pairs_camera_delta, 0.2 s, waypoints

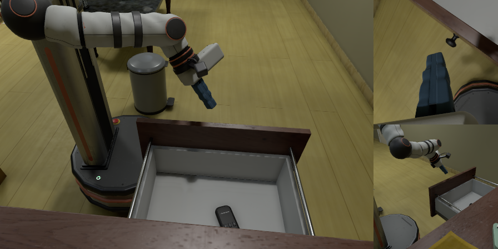R 61 -56 676, 53 76 39, -66 65 -37, 0. Camera 637, 0 -73 -69

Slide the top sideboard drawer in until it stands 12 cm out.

position x=+37 y=+26 z=+9 rotation rx=+1.6 ry=+3.1 rz=-3.3 grip=+1
